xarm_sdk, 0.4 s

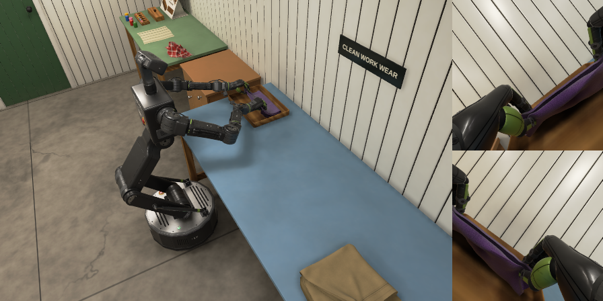R 685 -51 79, 63 13 -76, 76 10 64, 3, tips 17 32 124, 22 50 126, 2 49 126, -13 47 121, -28 48 109. L 695 165 77, 62 -16 -77, -75 16 -64, 5, tips 17 -34 125, 22 -54 127, 5 -54 127, -13 -47 121, -27 -49 109. Base. Camera -256 -1686 1419, 27 69 -67, 89 -44 -9
right.set_servo_cartesian([684.7, -51.1, 78.8, 139.9, -2.2, 99.2])
right.set_gripper_position(23)
right.move_thumb(17.1, 31.7, 123.9)
right.move_index(22.4, 49.9, 125.6)
right.move_middle(1.7, 48.7, 126.1)
right.move_ring(-13.0, 47.1, 121.4)
right.move_little(-27.8, 48.4, 109.1)
left.set_servo_cartesian([695.5, 164.7, 76.6, -140.2, -1.0, -102.8])
left.set_gripper_position(44)
left.move_thumb(16.9, -34.1, 125.0)
left.move_index(21.5, -54.3, 126.8)
left.move_middle(5.3, -53.9, 127.3)
left.move_ring(-12.7, -47.3, 121.5)
left.move_little(-27.4, -49.3, 109.5)
base.move(0.0, 0.0, 0.0)

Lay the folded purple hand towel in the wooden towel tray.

right.set_servo_cartesian([670.6, -50.7, 71.6, 143.6, -2.2, 99.6])
right.set_gripper_position(0)
right.move_thumb(18.6, 62.5, 110.8)
right.move_index(18.3, 30.3, 116.2)
right.move_middle(4.5, 38.4, 120.3)
right.move_ring(-12.9, 46.9, 121.3)
right.move_little(-27.7, 48.4, 109.1)
left.set_servo_cartesian([681.5, 166.3, 69.1, -143.8, -1.2, -102.8])
left.set_gripper_position(0)
left.move_thumb(18.9, -68.4, 109.9)
left.move_index(19.0, -30.7, 116.4)
left.move_middle(5.1, -41.5, 121.0)
left.move_ring(-12.7, -47.0, 121.3)
left.move_little(-27.4, -49.8, 109.5)
base.move(0.0, -0.1, 0.0)
